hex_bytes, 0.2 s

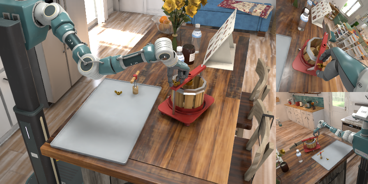R 158 682 1085, -2 100 -2, 75 3 66, 38, tips 15 20 124, 23 72 125, 6 73 125, -10 40 61, -21 39 56. Base. Camera 904, -1 56 83, 100 2 0

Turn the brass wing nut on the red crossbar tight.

7F57F67F37D57FF8009B18008008008008008008008008008017FD8118017FF813800800800
